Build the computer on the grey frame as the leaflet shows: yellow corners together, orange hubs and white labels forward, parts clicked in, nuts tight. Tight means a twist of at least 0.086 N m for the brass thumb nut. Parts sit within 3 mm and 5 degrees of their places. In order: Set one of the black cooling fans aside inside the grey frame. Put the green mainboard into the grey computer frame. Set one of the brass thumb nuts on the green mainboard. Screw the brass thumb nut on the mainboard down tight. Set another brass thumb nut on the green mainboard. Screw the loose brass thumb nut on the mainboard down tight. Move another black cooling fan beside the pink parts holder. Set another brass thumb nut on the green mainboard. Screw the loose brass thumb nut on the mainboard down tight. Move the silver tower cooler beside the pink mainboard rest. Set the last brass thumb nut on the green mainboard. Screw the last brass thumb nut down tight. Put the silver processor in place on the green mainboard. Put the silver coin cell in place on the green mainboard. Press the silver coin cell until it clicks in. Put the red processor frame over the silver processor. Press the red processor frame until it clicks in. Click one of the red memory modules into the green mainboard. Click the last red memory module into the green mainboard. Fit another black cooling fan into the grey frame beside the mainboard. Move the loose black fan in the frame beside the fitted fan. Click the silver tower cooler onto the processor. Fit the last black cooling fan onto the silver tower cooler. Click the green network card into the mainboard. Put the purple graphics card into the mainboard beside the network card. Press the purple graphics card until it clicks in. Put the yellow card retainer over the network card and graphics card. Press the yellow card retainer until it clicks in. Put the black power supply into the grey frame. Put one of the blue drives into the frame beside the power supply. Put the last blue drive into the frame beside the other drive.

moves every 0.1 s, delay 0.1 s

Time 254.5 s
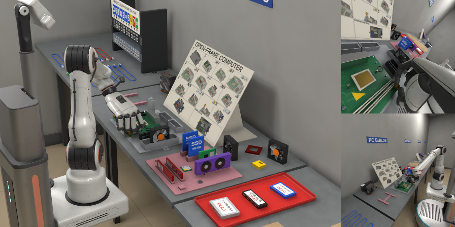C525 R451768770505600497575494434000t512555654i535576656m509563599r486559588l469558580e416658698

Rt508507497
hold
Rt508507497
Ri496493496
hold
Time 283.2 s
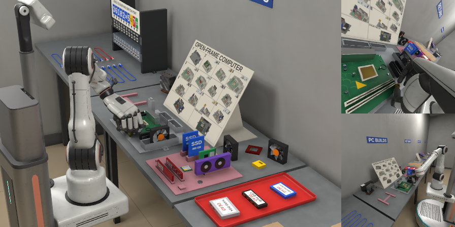C525 R451768770508600497587492452006t525547654i525587657m509561605r486557594l469556584e416657693

hold
Rt500503501i501496500
Rt500504500i501495500
Rt500499500i501495500
Ri500495500
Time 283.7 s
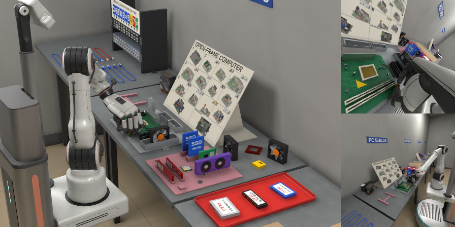C525 R451768770508600497587492452003t524548655i526583657m509561605r486557594l469556584e416657693

Rt500502499i500498499
Rt501513495i502489494m500500497r500500497l501500498
Rt503522490i504481488m500499495r500500496l501501496
Rt504525487i505477485r500500496
Rt503520490i504482489m500500495r500500496l501501496
Rt502516493i503486492m500500495r500500496l501501497
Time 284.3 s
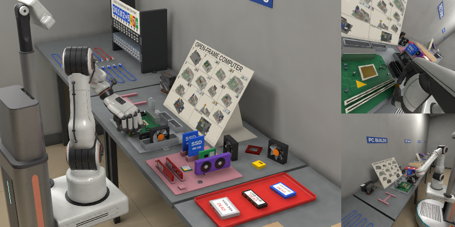C525 R452768770508600497587492452000t524549654i526580656m509561601r486557590l470556581e416657693

Rt502514494i503488493m500500495r500501496l501501497
Rt502515493i503486492m500500496r500501496l500501497
Rt502514493i502488493m500500496r500501496l500501497
Rt502518491i502484490m500500496r499501496l500501497
R500499500500504500500t502520490i503482489m500501497r499501497l500501497
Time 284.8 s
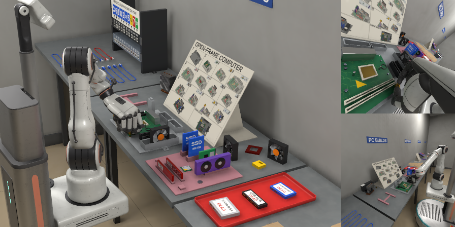C525 R451768770508600497587492452000t525549654i526580656m509561594r486558584l470558575e416657692

R500499500500508500500t503523488i504480487m500502498r499501497
R500499499500509500500t504521489i504481489m500502498r500502498l500501498
R501499501500508500500t502517491i501484490m500502498r500502498
R500499500500508500500t503519490i502483490r500502499
R500499500500509499500t503515493i502487493m500501498r499502498l500500499
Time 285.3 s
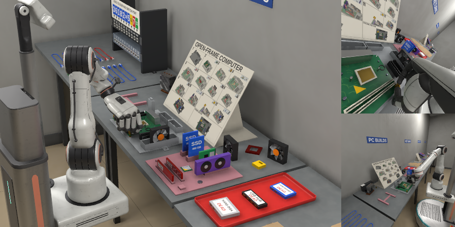C525 R451768770507600496581492442001t523550654i526580656m509563589r486560579l469560572e416658697

R500499499500509500500t504512494i501489494
R500499499500509500500t504510495i502491495r500501499
R500499500500509500500m500500501l501500501
R500500500500508500500r500500501
R500500500500508500500t504511495
